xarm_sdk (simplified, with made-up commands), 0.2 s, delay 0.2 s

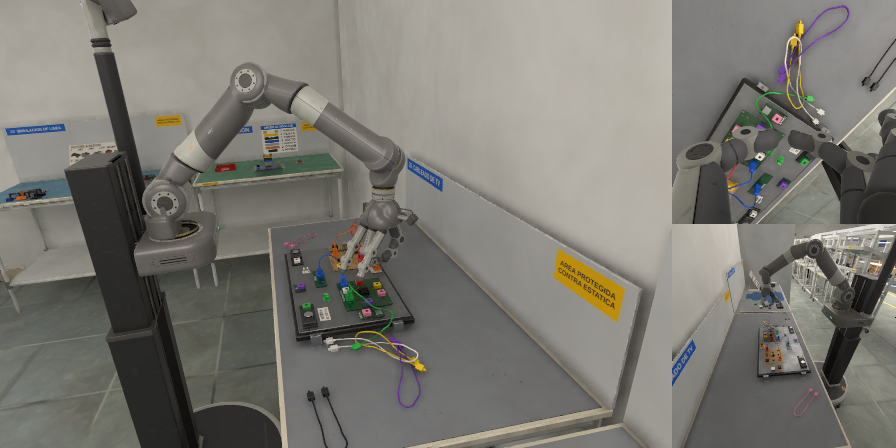R 603 -235 238, -6 -4 -100, -85 -52 7, 9, tips 0 -18 158, 30 115 164, 0 15 160, -30 117 163. Base. Camera 302 -1188 739, 18 92 -36, 98 -21 -6
arm.set_servo_cartesian([602.6, -235.0, 238.2, 175.8, -0.2, -58.7])
arm.set_gripper_position(50)
arm.move_thumb(0.0, -17.5, 157.7)
arm.move_index(30.3, 115.5, 163.9)
arm.move_middle(0.0, 14.8, 160.1)
arm.move_ring(-30.3, 117.0, 163.5)
base.move(0.0, 0.0, 0.0)

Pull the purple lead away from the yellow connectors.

arm.set_servo_cartesian([600.3, -280.7, 191.5, 176.1, -0.7, -26.2])
arm.set_gripper_position(136)
arm.move_thumb(0.0, -25.5, 157.6)
arm.move_index(30.3, 124.3, 157.6)
arm.move_middle(0.0, 22.8, 160.1)
arm.move_ring(-30.3, 124.4, 156.9)
